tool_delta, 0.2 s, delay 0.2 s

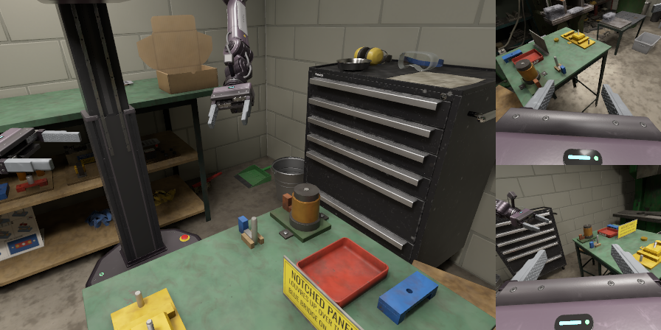R -380 221 546, 100 7 6, 6 6 -100, 110. L -62 240 742, -13 44 -89, -97 14 22, 80. Base. Camera 1197, -2 44 90, 100 4 0

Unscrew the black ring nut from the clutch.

R500500498500500500500 L501501500500500500500 B521536500
